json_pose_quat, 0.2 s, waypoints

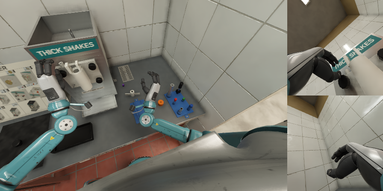R 509 -180 935, 100 0 0, 0 -77 64, 35, tips 15 22 125, 24 72 126, 7 72 125. L 561 188 1065, 100 0 0, 0 -8 -100, 25, tips 14 -31 122, 24 -71 125, 6 -72 125. Base. Camera 138 -25 1344, 53 -20 -82, -35 -94 0
{"right": {"position": [0.509, -0.180, 0.935], "rotation": [0.242, 0.664, 0.242, 0.664], "gripper": 0.035, "thumb": [0.015, 0.022, 0.125], "index": [0.024, 0.072, 0.126], "middle": [0.007, 0.072, 0.125]}, "left": {"position": [0.561, 0.188, 1.065], "rotation": [0.480, -0.519, 0.478, -0.521], "gripper": 0.025, "thumb": [0.014, -0.031, 0.122], "index": [0.024, -0.071, 0.125], "middle": [0.006, -0.072, 0.125]}, "base": [0.000, 0.000, 0.000]}

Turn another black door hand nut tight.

{"right": {"position": [0.510, -0.180, 0.935], "thumb": [0.014, 0.022, 0.125]}, "left": {"position": [0.562, 0.177, 1.055], "rotation": [0.477, -0.520, 0.479, -0.522], "gripper": 0.029, "thumb": [0.020, -0.027, 0.123], "middle": [0.006, -0.073, 0.125]}}
